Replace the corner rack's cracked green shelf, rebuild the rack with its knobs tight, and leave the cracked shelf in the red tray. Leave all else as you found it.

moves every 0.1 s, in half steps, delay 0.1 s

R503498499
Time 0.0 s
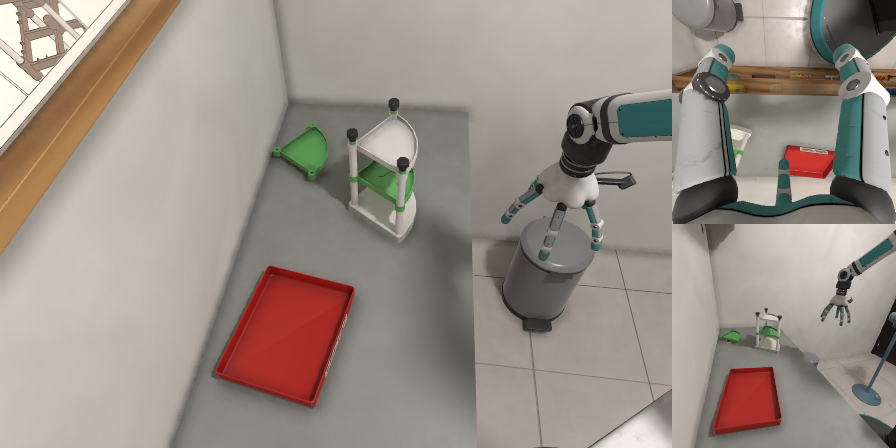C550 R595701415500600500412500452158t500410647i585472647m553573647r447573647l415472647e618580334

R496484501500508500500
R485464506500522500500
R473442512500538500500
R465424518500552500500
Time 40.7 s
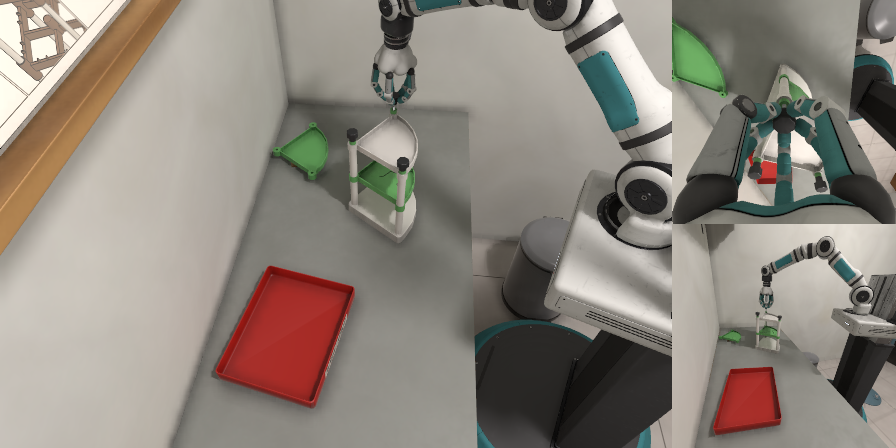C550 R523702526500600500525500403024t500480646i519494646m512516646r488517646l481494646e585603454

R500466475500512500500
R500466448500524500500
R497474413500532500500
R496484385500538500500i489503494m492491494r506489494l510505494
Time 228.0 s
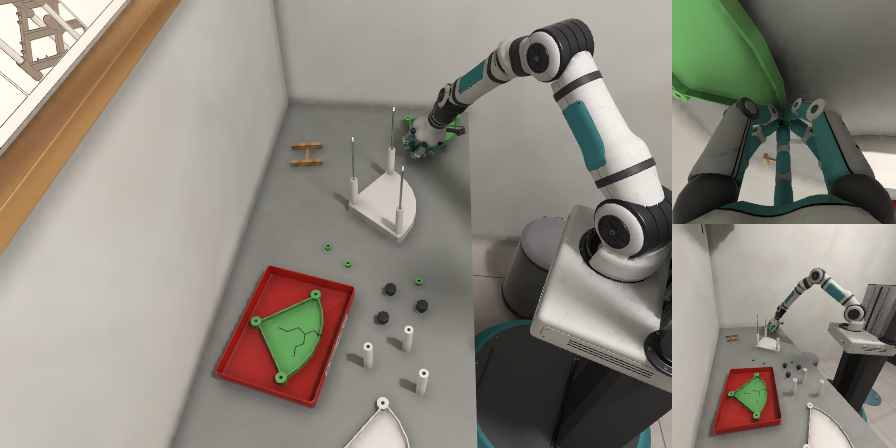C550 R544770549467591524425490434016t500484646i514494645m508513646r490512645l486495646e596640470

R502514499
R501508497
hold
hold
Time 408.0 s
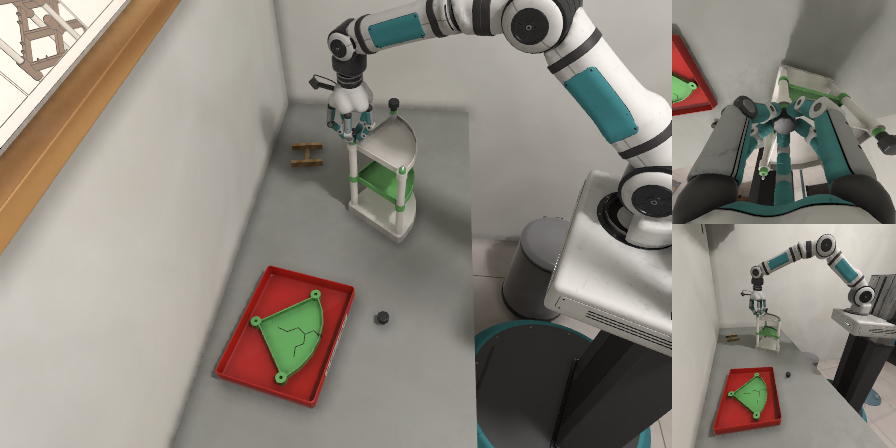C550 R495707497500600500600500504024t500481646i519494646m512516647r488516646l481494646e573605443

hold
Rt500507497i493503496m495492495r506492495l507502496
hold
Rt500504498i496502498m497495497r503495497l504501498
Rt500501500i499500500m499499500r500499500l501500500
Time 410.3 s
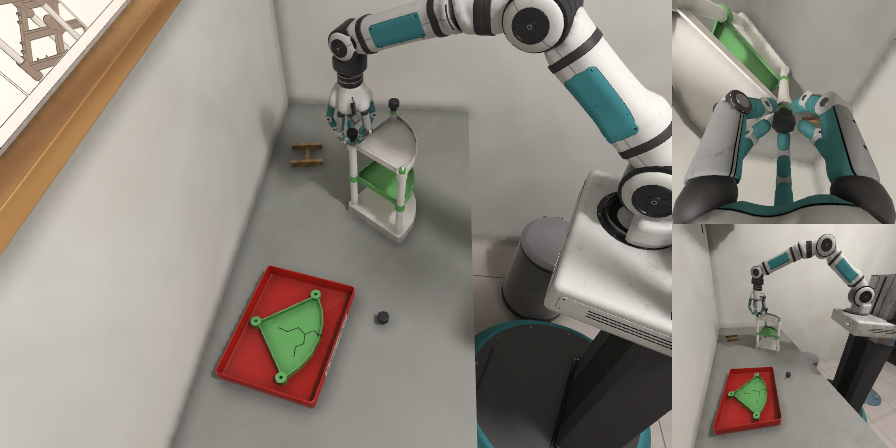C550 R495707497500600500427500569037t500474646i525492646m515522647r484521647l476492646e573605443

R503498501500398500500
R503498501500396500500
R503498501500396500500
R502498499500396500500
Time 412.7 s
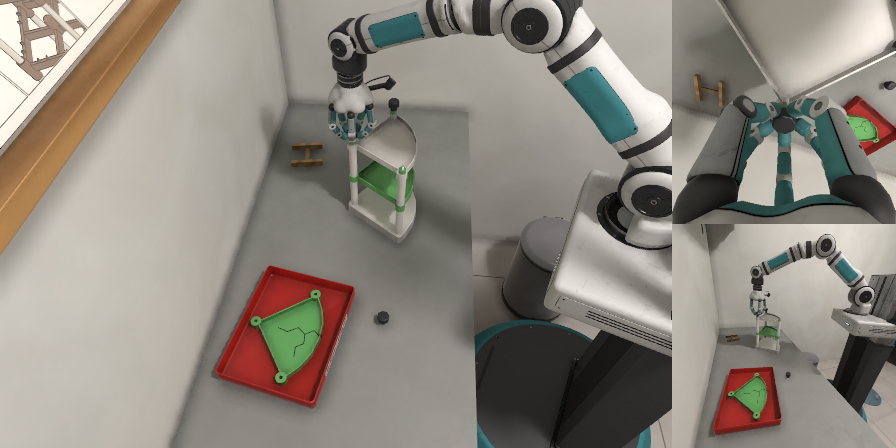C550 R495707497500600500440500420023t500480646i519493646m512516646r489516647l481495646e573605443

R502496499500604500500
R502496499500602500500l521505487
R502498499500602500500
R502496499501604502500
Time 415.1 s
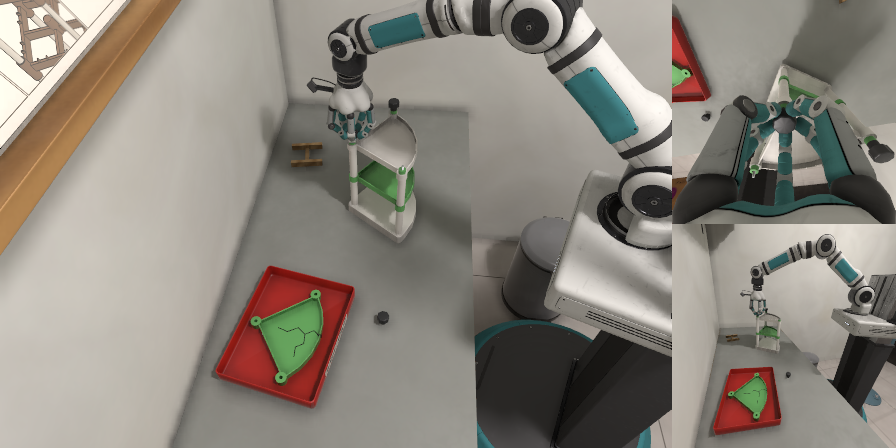C550 R495707497500600500597500524023t500481646i518492646m513515646r490517646l482495646e573605443

R503496501500520500500
R503496501500522500500m482486487r507478487l522498487
R503496501500522500500
R503496501500522500500i482512488l522497487
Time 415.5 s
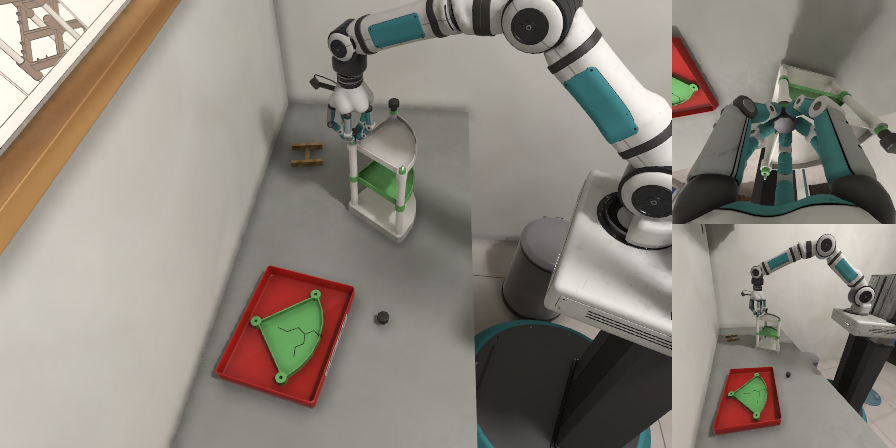C550 R495707497501600500599499511023t500481646i518492646m513515646r490516646l482495646e573605443

R503496501500522500500
R503496501500522500500
R503496501500522500500i482513488m481487487r507478487
R503496501500522500500
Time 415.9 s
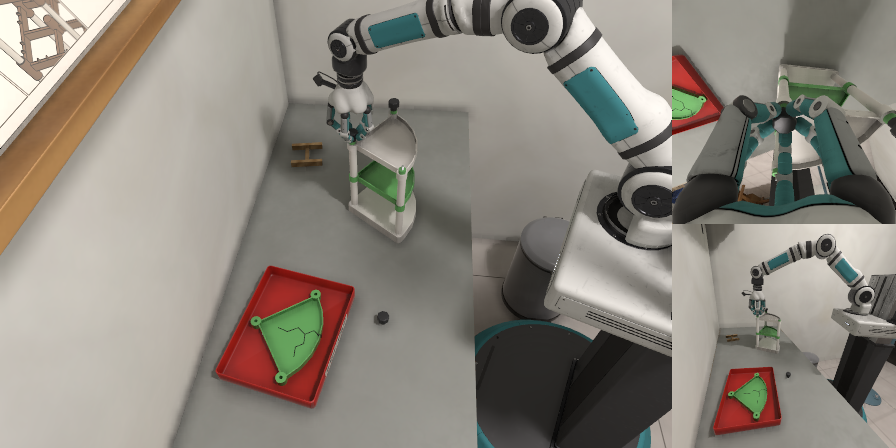C550 R495707497501600500600499495023t500481646i519492646m513515646r490516646l482495646e573605443

R503496501500518500500
Rr506477487l523497487
hold
R503498501500500500500
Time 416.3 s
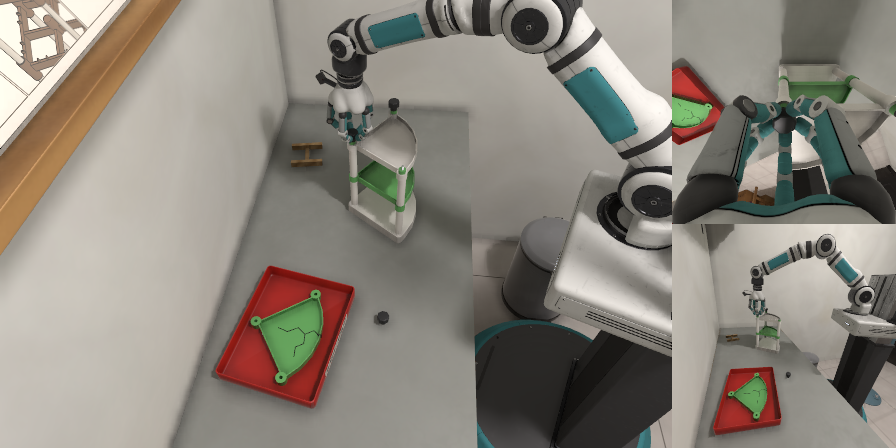C550 R495707497501600500599499486023t500481646i518492646m513515646r490516646l482494646e573605443

hold
Ri482514488m480488487r505476486l523496487
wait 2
Rt500510495i488507493m489491493r504485492l513500493
Rt500502499i498502499m498498499r501498499l503500499
Rt500499500i501500500m500501500r500501500l499500500
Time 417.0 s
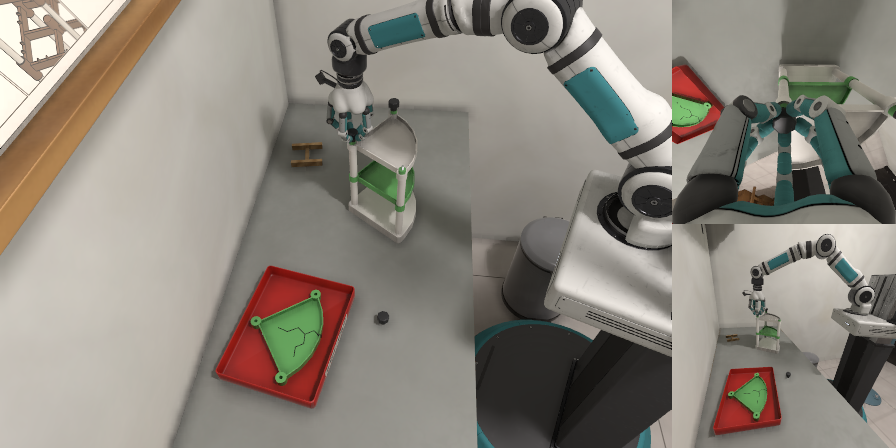C550 R495707497501600500599499488023t500480646i519493646m513515646r490516646l482494646e573605443

Rm500501500
Rt500499500i501500500r499500500
R502494499m500501500l500499500
R502474499t500496499i504499499m502504499r497502499l497498499
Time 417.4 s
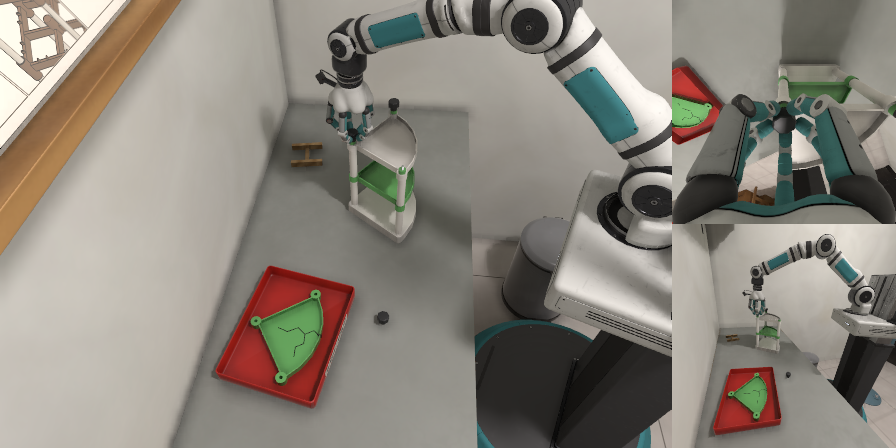C550 R495707497501600500599499486027t500478647i520492646m514516647r489518647l480494646e573605443

R504452498500496500500t500494499i506499500m503507499r495505499l493497500
R505444493500478500500t500495500m502505500l494498500
R507452478500456500500i503500501l496499501
R510470447500434500500r499501501
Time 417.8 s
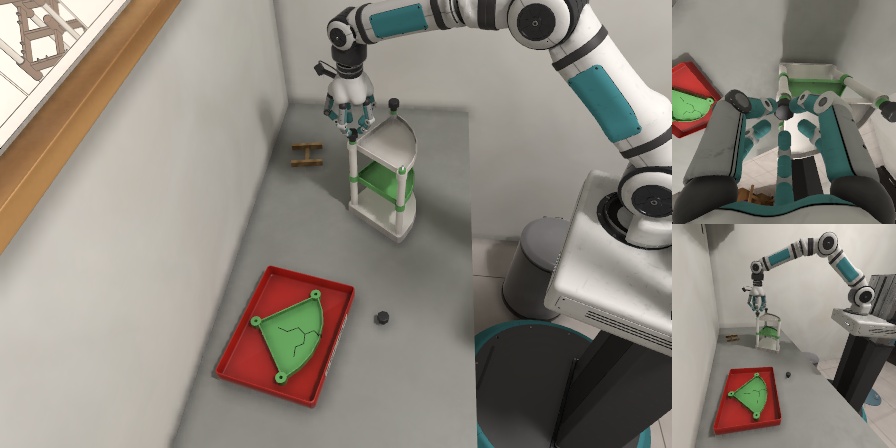C550 R496699496501600500600499493038t500473646i525491646m516521646r485522646l475492646e575603441

R516490415500418500500i501501500
R520512397500410500500
R523530389500408500500
R523542389497408499500
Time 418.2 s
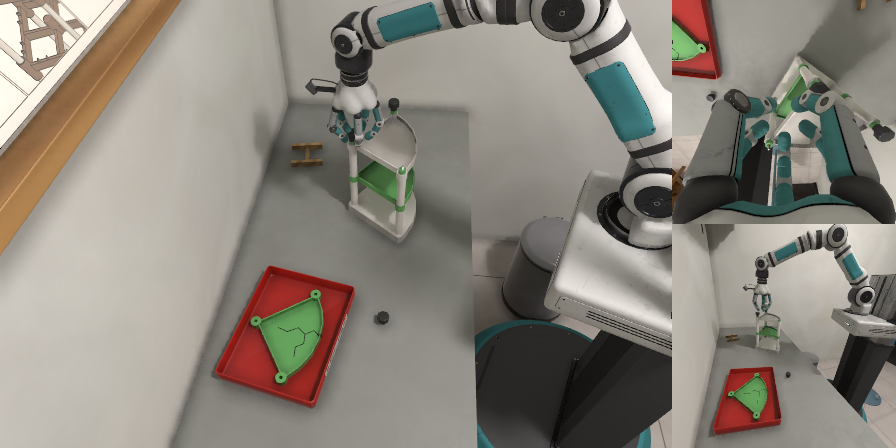C550 R498697480500600501587499549040t500472646i526492646m517522647r484523647l473491646e579594433

R522548391497408499500
R521554394497408499500
R522556396498408501500
R522562400498408501500
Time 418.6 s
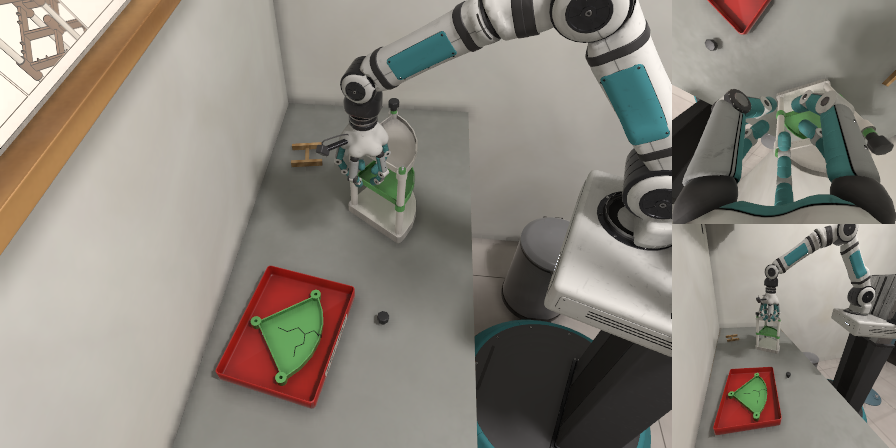C550 R502708456500600501536499593040t500472646i527492646m517522647r484523647l473491647e581590423

R520570406498408501500
R518580414499408498500
R516586419499408498500
R517590421498408501500
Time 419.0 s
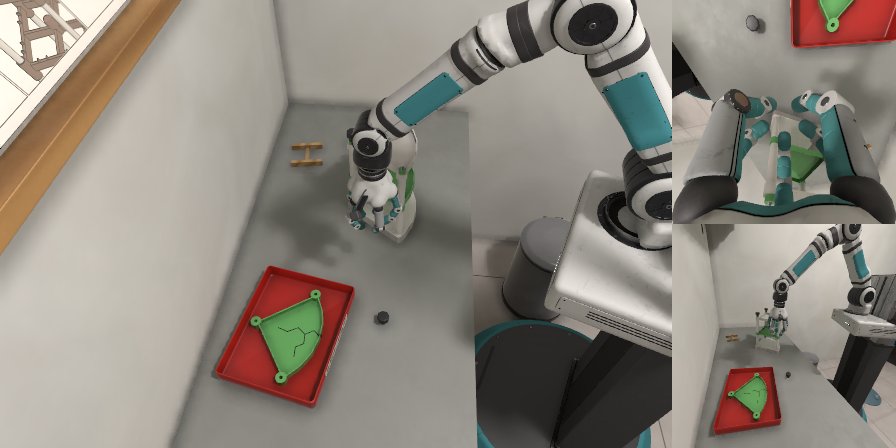C550 R506724435500600501468500595040t500472646i527492646m517522647r484523647l473491647e577591417

R518590423498408501500
R516588424498410501500
R515584426498414501500
R516574435498424501500
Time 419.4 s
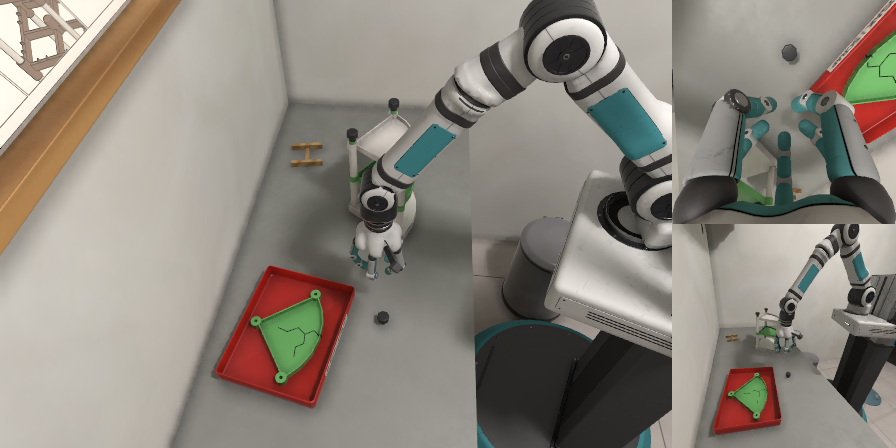C550 R508741420501600501419500559040t500472646i527492646m517522647r484523647l473491647e567598411

R513560448498436501500
R509544461498452501500
R508530473500468500500
R506514486500484500500
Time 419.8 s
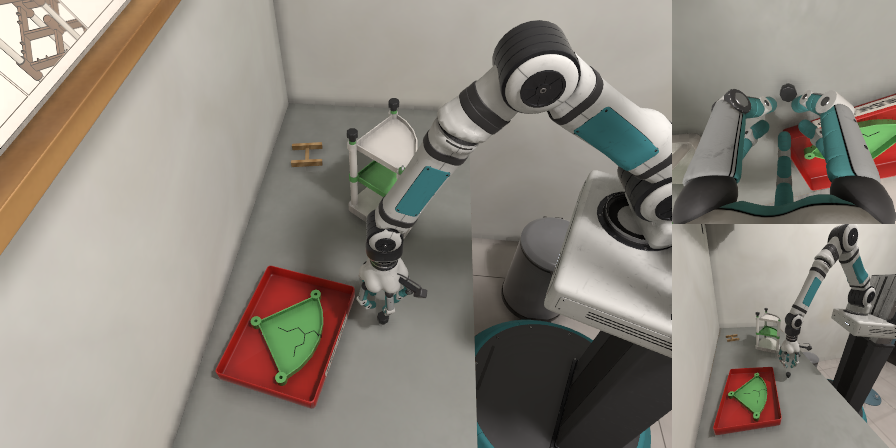C550 R510758406501600500400501506040t500472646i527492646m517522647r484523647l473491647e560606405

R503502496
hold
hold
hold
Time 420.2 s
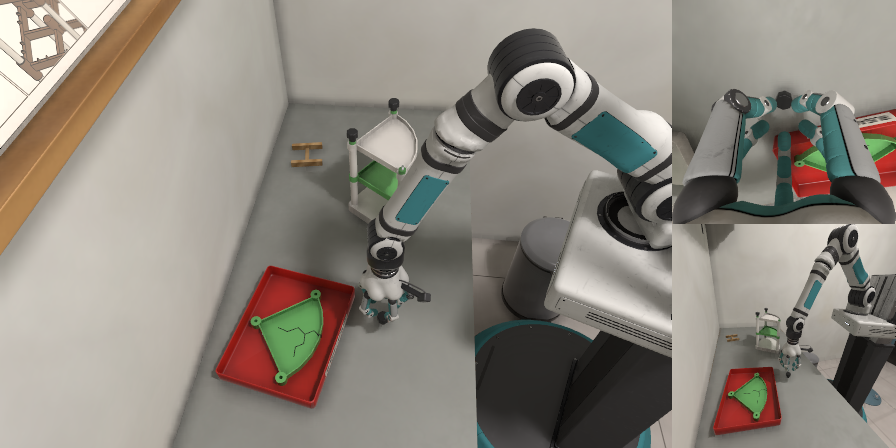C550 R511760404501600500400501499040t500472646i527492646m517522647r484523647l473491647e559607404

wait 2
R503520501
R503542501
R503552501
R503550501
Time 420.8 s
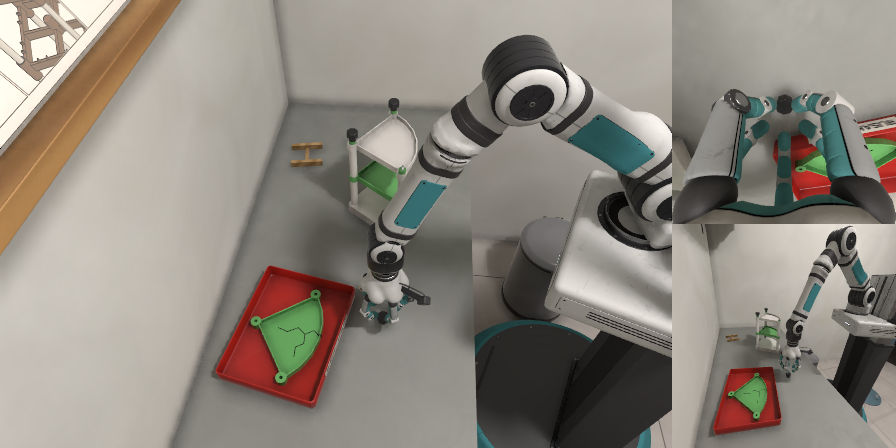C550 R511764404501600500400501499040t500472646i527492646m517522647r484523647l473491647e556611404

R503542501
R501530502
R503516501
hold
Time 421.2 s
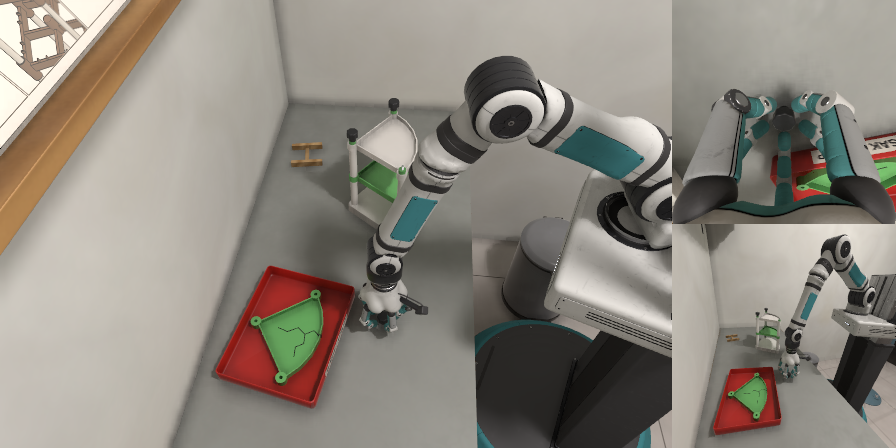C550 R511774404501600500400501499040t500472646i527492646m517522647r484523647l473491647e552618404

hold
hold
Rt500503500i497501500m498497500r502496500l503501500
Rt500507500i494502500m496495500r503495500l506502500
Rt500505500i491503500m497496500r503495500l509503500
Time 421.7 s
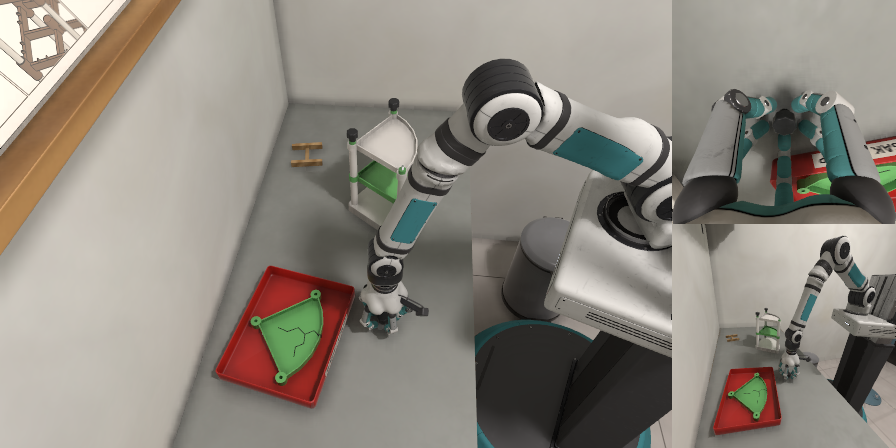C550 R511775404501600500400501499038t500473646i526492646m516522647r484522647l474492647e551618404

Rt500505500i496501500m497496500r503495500l505501500
Rt500505500i495501500m497496500r503495500l505502500
Rt500501499i497501498m498498498r502497498l503501498
Rt500504497i492503496m495494496r505493495l508503496
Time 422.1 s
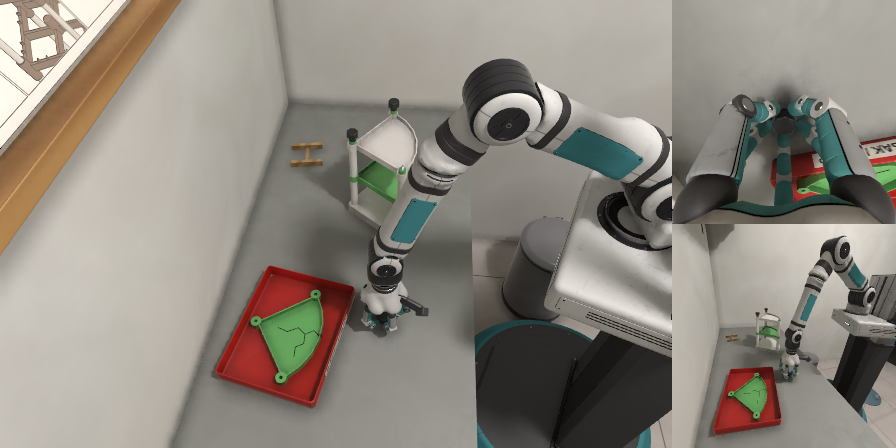C550 R511775404501600500400501499027t500479647i520493647m513518647r487517648l480493647e551618404

Rt500508495i487504493m492490493r508489492l513504493
Ri487504493l513504493
Rt500508496m493490494
hold
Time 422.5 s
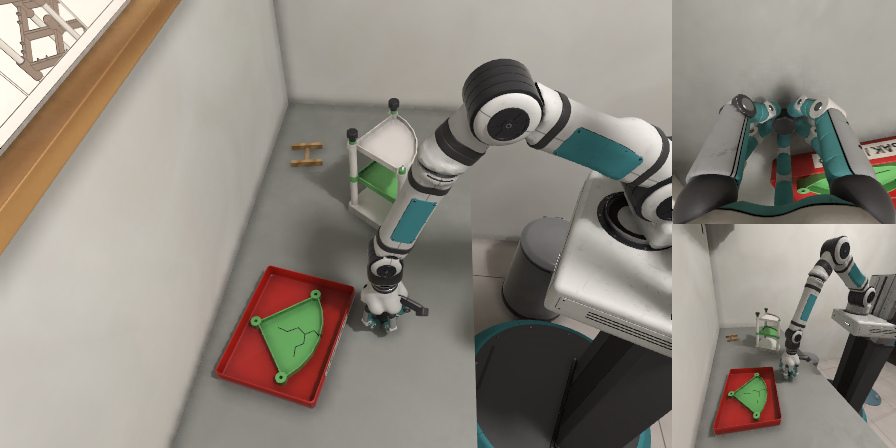C550 R511775404501600500400501499025t500480646i519494646m512516646r488516646l481494646e551618404

hold
R500486500
R501470502501496502500
R504450507501480502500
R507432517500462500500
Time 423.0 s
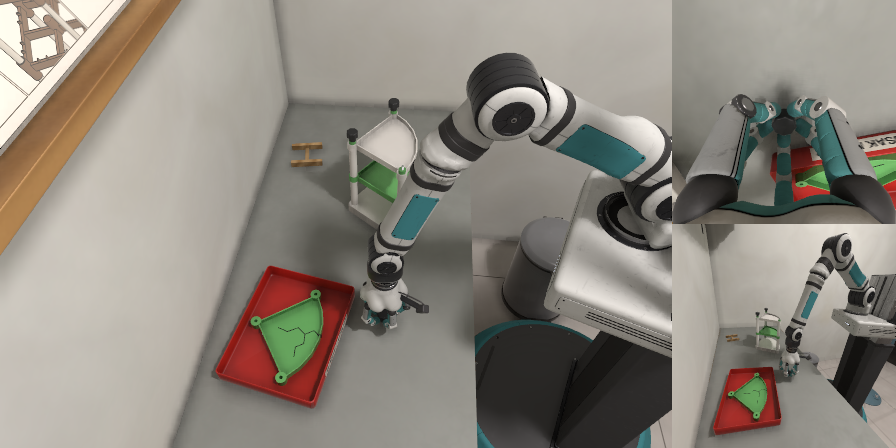C550 R511771404500600501400500496024t500480646i519494646m512516646r488516646l481494646e553616404

R508410537499446498500
R511396555499432498500
R517390566500426500500
R517392570500426500500
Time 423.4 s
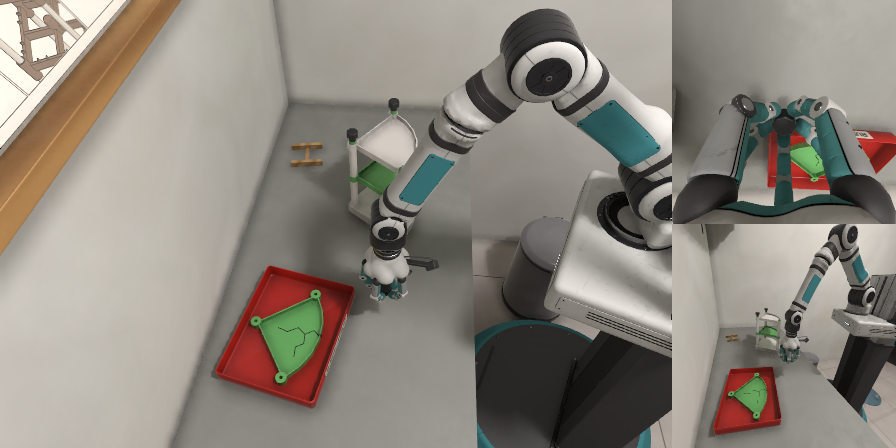C550 R513751413500600500411500454024t500480646i519494646m512516646r488516646l481494646e563603408

R516394573500426500500
R516394573502426499500
R519392574501426497500
R517392575499424498500
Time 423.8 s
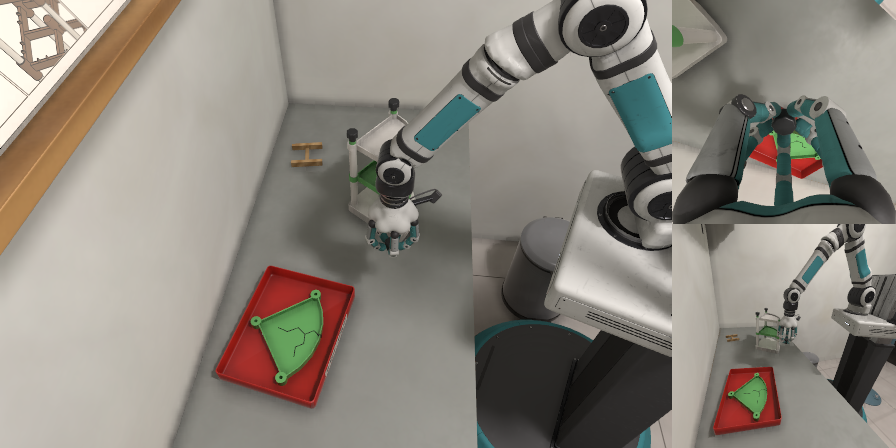C550 R516728429499600500449500414024t500480646i519494646m512516646r488516646l481494646e579589414

R516396577500424500500
R518400581500426500500
R519410587501426497500
R520424594502428499500
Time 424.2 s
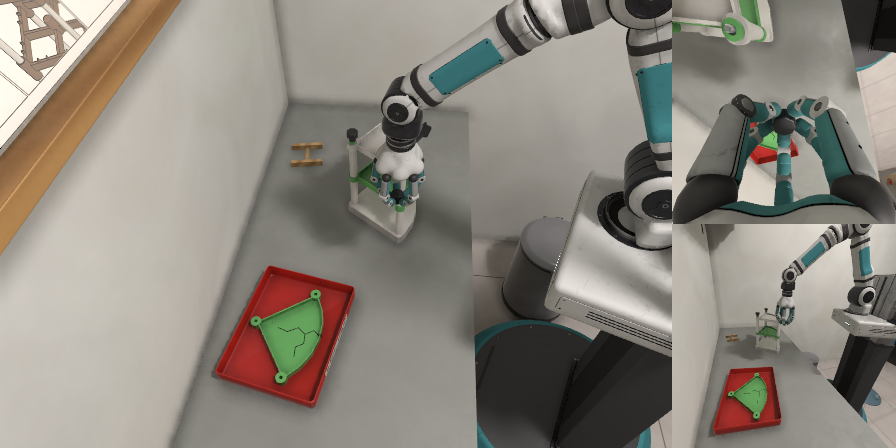C550 R519708443499600499496499400024t500480646i519494646m512516646r488516646l481494646e594581417

R519452592500436500500
R520478585500446500500
R515494567502460499500
R512496548502472499500
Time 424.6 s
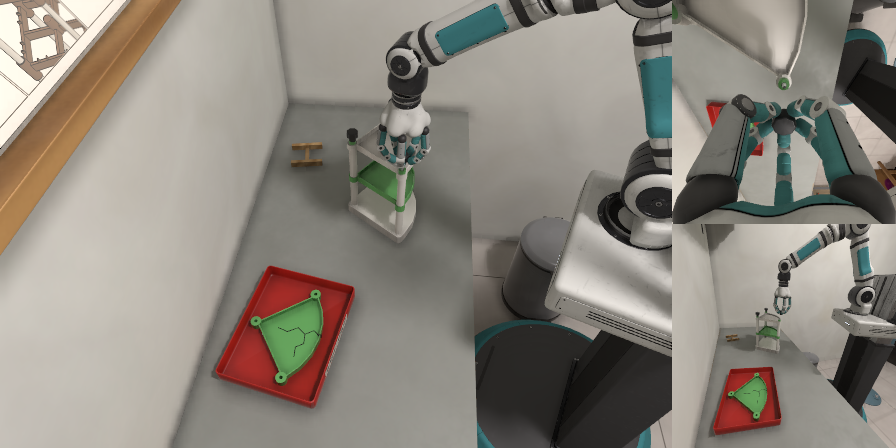C550 R524697464500600499546499411024t500480646i519494646m512516646r488516646l481494646e599580421

R508498523502486499500
R505498506
hold
hold
